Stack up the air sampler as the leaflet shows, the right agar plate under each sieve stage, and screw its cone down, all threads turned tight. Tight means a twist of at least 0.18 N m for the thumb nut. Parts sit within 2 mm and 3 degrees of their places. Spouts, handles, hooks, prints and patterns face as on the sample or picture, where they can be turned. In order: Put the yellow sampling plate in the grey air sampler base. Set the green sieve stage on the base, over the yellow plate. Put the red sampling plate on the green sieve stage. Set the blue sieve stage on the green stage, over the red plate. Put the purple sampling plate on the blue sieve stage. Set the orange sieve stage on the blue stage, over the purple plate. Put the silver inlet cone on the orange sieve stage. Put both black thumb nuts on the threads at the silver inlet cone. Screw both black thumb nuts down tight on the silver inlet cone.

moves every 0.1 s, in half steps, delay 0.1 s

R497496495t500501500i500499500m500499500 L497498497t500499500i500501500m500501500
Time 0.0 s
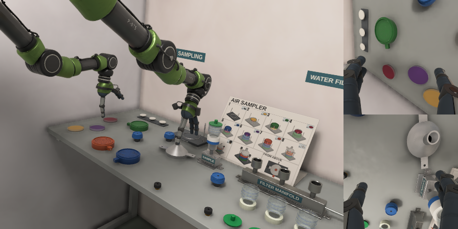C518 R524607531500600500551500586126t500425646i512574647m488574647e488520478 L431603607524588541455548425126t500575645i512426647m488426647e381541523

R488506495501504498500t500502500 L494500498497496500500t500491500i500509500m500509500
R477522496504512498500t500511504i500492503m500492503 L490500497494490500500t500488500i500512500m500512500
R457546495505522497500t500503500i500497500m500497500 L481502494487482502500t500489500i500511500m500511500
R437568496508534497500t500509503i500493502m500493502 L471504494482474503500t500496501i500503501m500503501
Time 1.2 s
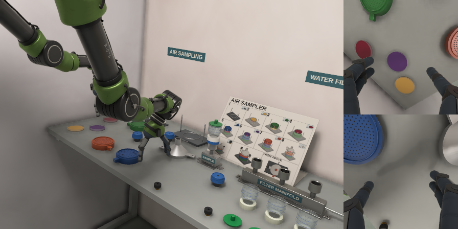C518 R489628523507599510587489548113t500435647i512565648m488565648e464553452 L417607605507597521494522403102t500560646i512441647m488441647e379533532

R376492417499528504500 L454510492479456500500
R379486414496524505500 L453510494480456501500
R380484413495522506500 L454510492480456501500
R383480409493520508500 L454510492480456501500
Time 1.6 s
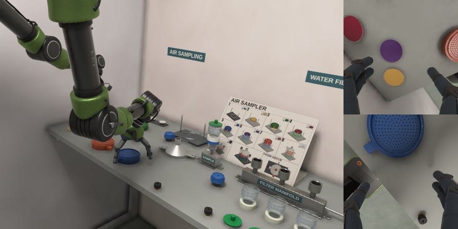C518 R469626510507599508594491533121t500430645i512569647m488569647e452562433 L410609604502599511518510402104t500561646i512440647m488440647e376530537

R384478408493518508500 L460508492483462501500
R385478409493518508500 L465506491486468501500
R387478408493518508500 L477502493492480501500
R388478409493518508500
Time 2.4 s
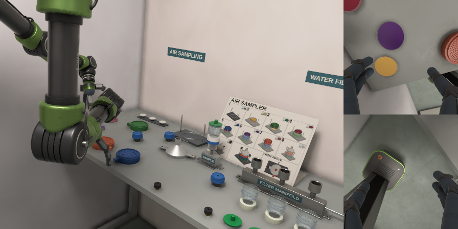C518 R435620484501600501599498515122t500430645i512569647m488569647e442565400 L402611603500600500541500409104t500561646i512440646m488440646e371526541

hold
hold
hold
hold
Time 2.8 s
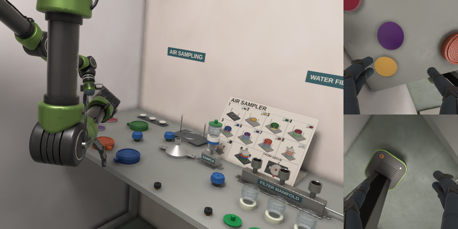C518 R431619481500600500599500514122t500430645i512569647m488569647e442564397 L403611603500600500541500409104t500561646i512440646m488440646e371526541

hold
hold
R500498497 L498496496
R498498496 L498494493
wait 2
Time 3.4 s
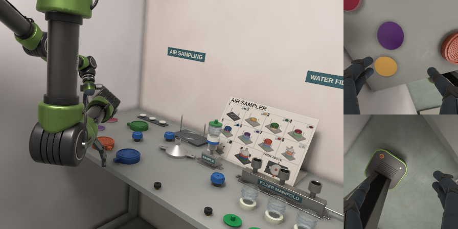C518 R431619481500600500599500514122t500430645i512569647m488569647e442564397 L402611603500600500541500409104t500561646i512440646m488440646e371527541

hold
hold
R516496487500506500500
R532490475500510500500
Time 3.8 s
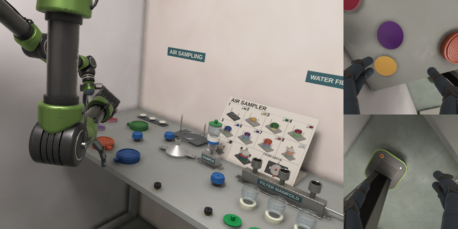C518 R431619481500600500599500514122t500430645i512569647m488569647e442564397 L402611603500600500541500409104t500561646i512440646m488440646e371528540

R558484457500518500500
R571478445502522501500
R571478445500522500500
R559480453500518500500
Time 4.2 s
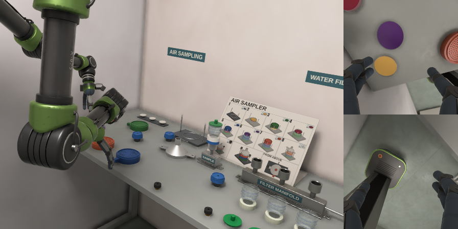C518 R440617475499600500600501504122t500430645i512569647m488569647e439563392 L402611603500600500541500409104t500561646i512440646m488440646e371528540

R536488470
hold
hold
R501498498
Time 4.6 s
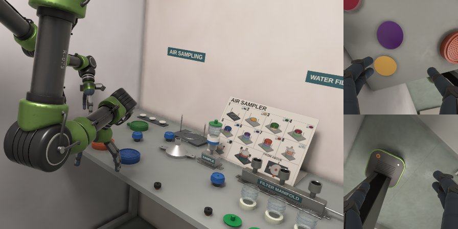C518 R446615470499600500600501498122t500430645i512569647m488569647e434562388 L402611602500600500541500409104t500561646i512440646m488440646e371528540

hold
hold
B502499500
B508497500
B517493500
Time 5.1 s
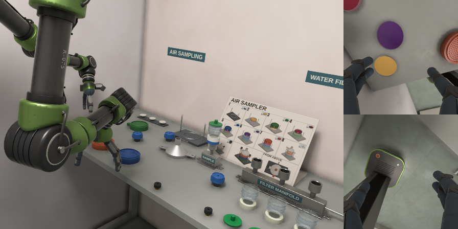C518 R446615470500600500600500498122t500430645i512569647m488569647e435562388 L402611603500600500541500409104t500561646i512440646m488440646e371528540

B526489500
B534485500
B541482500
B547480500
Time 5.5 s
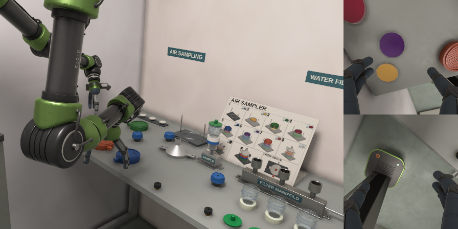C518 R454614476500600500600500498122t500430645i512569647m488569647e443562395 L410610609500600500541500409104t500561646i512440646m488440646e379528547

B551478500
B553477500
B555476500
B555476500
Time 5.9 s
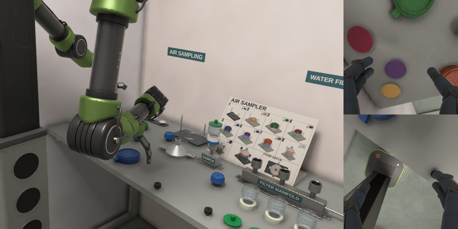C518 R474615490500600500600500498122t500430645i512569647m488569647e462562408 L430611622500600500541500409104t500561646i512440646m488440646e398528560

B554477500
B551479500
B547480500
B541482500
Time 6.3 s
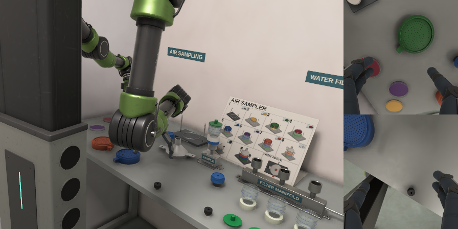C518 R494615504500600500600500498122t500430645i512569647m488569647e482562423 L450611637500600500541500409104t500561646i512440646m488440646e418528574

B534485500
B526489500
B517493500
B508497500
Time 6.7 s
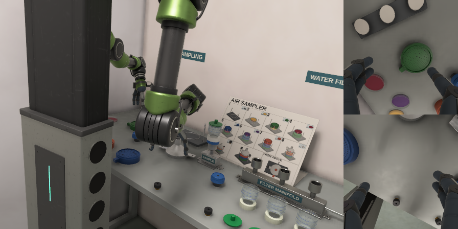C518 R507615514499600500600501498122t500430645i512569647m488569647e495562432 L464611647500600500541500409104t500561646i512440646m488440646e431529583

hold
hold
hold
R503500500500502500500
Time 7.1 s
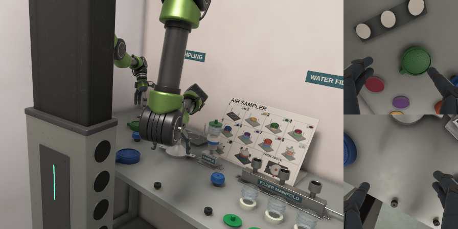C518 R509615515500600500600500498122t500430645i512569647m488569647e497562433 L465611648500600500541500409104t500561646i512440646m488440646e433529585

R504502501
hold
hold
hold
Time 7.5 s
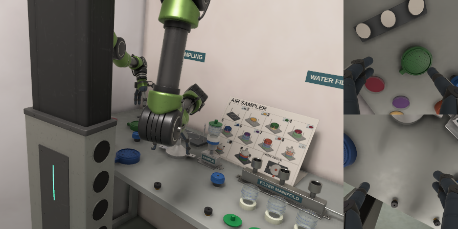C518 R509615515500600500600500498122t500430645i512569647m488569647e497562434 L465611648500600500541500409104t500561646i512440646m488440646e433528585

hold
L487500491500492500500
L475504486500484500500
L456510478499472502500
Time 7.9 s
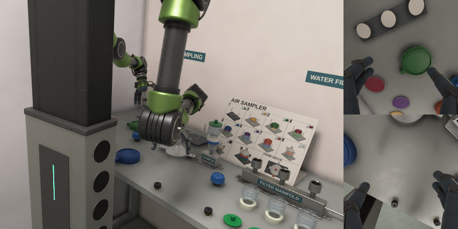C518 R509615515500600500600500497122t500430645i512569647m488569647e497562433 L465611648500600500541500409104t500561646i512440646m488440646e433529585

L438510471499462502500
L428512464500456500500
L420512461498452499500
L420514458498452499500
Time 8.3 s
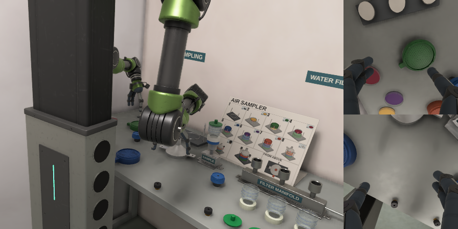C518 R509615515500600500600500497122t500430645i512569647m488569647e497562433 L456613644499600499558500418104t500561646i512440646m488440646e426540576

L419514459500452500500
L422514459500452500500
L422512459502450501500
L422512459500450500500
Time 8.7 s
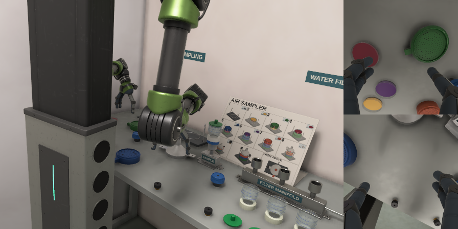C518 R509615515500600500600500497122t500430645i512569647m488569647e497562434 L443615638500600499578499437104t500561646i512440646m488440646e417550564

L420512458502450501500
L420512458500452500500
L422512456502452501500
L422510456500452500500
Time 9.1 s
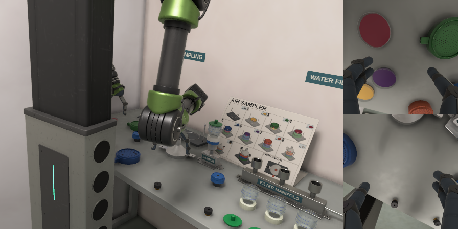C518 R509615515500600500600500497122t500430645i512569647m488569647e497562434 L430617631500600499592500461104t500561646i512440646m488440646e411557552

L422510456502450501500
L423510458502450501500
L423512458502450501500
L423512458500452500500
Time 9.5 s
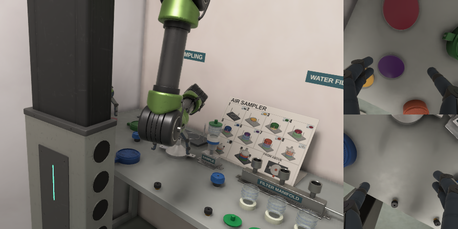C518 R509615515500600500600500497122t500430645i512569647m488569647e497562434 L417619625500600500599500488104t500561646i512440646m488440646e408561541

L423510458500452500500
L425510459502452501500
L425510459502452501500
L428510461502450501500
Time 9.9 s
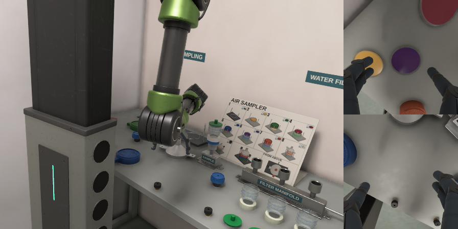C518 R509615515500600500600500497122t500430645i512569647m488569647e497562434 L404621618501600500599499515104t500561646i512440646m488440646e406563532

L430510461502450501500
L435510462499450502500
L439510466499452502500
L445510471500452500500
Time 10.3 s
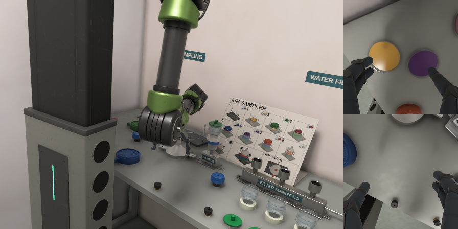C518 R509615515500600500600500497122t500430645i512569647m488569647e497562434 L393623612500600500591500542104t500561646i512440646m488440646e407565524

L454510476500454500500
L468512483500462500500
L478512489500472500500
L488508492500484500500
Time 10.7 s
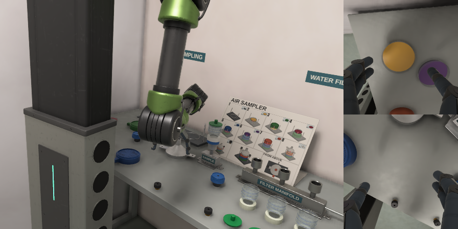C518 R509615515500600500600500497122t500430645i512569647m488569647e497562434 L385625609500600500577500564104t500561646i512440646m488440646e408565519

L494504498
hold
hold
hold
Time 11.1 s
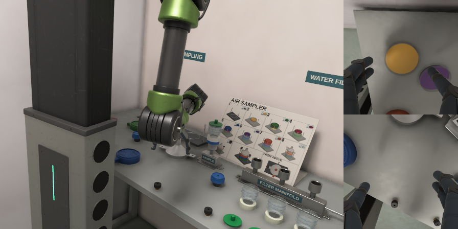C518 R509615515500600500600500497122t500430645i512569647m488569647e497562434 L383626608501600500572500569104t500561646i512440646m488440646e408565518

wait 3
L501500498
hold
hold
L500498500
hold
hold
L503516500t500495500i500505500m500505500
L506532500502498501500
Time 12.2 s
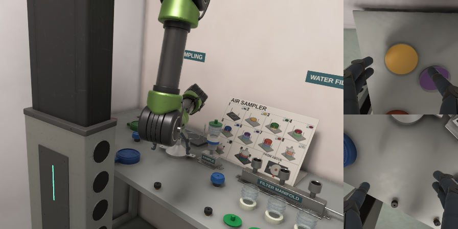C518 R509615515500600500600500497122t500430645i512569647m488569647e497562434 L383626609500600500572500569103t500561646i512440646m488440646e408565519

L506544500t500499500i500501500m500501500
L503544500t500491501i500507501m500507501
L501538498t500499500i500501500m500501500
L500528497t500493500i500506500m500506500
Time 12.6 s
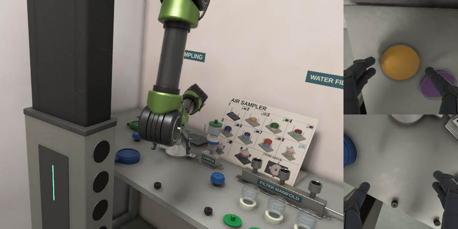C518 R509615515500600500600500497122t500430645i512569647m488569647e497562434 L384633609500600500571500570092t500554646i512446647m488446647e408565519

Lt500503500i500499500m500499500
Lt500503500
hold
hold
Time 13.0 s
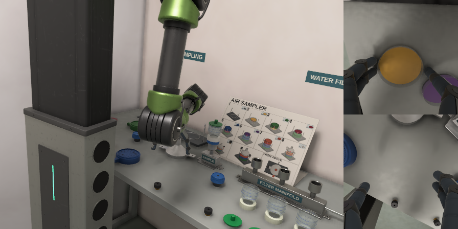C518 R509615515500600500600500497122t500430645i512569647m488569647e497562434 L384636609500600501571500570092t500556646i512446647m488446647e408565519

hold
Lt500498500i500503500m500503500
Lt500497500i500504500m500504500
hold
Lt500497500i500504500m500504500
Lt500497500i500504500m500504500
Lt500497500i500504500m500504500
Lt500497500i500504500m500504500
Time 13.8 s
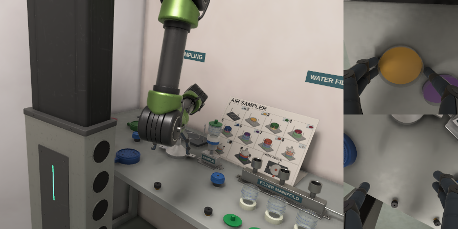C518 R509615515500600500600500497122t500430645i512569647m488569647e497562434 L384636609500600501571500570084t500552646i512451647m488451647e408565519

Lt500501500i500499500m500504500
Lt500498500i500501500m500501500
Lt500494500i500504500m500503500
L500496500t500490500i500507500m500506500
L500478500
L506456500500502500500t500491500i500508500m500508500
L534438497500506500500
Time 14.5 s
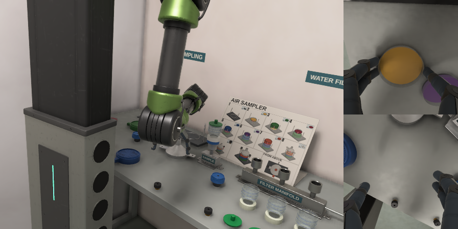C518 R509615515500600500600500497122t500430645i512569647m488569647e497562434 L384635609500600500571500570081t500550646i512452647m488453647e408565519

L569434493499512502500
L606444494497514500500
L630458493498516499500
L641472492498516499500
